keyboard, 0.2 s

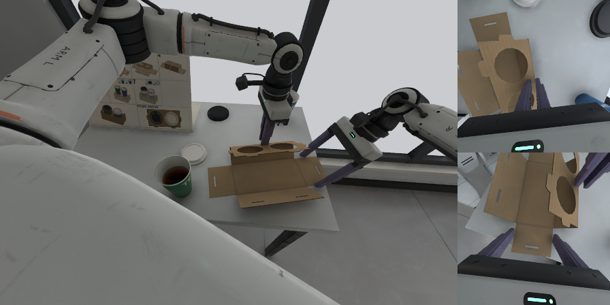R 267 454 294, -46 88 -6, -13 0 99, 105. L 115 401 370, 1 100 1, -11 -1 99, 12. Base. Head 30 52. Camera 470, 0 79 62, 100 0 0

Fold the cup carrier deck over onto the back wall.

R> x6 L> d2 r3 s18
